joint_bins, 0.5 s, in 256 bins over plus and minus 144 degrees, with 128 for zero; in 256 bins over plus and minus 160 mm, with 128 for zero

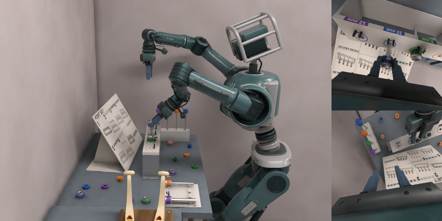R joints 127 18 -113 58 -55 101 -143, 539 -142 1140, -1 0 -100, 0 100 0, 45. L joints 116 11 -120 113 -119 74 -61, 492 28 941, 69 9 -71, -14 99 -1, 29. Torso joints 336. Base. Camera 189 1678 1525, 14 -95 -29, -99 -15 2

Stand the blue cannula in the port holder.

128 128 128 128 128 128 128 104 124 127 125 127 124 127 131 43 128 128 128 128
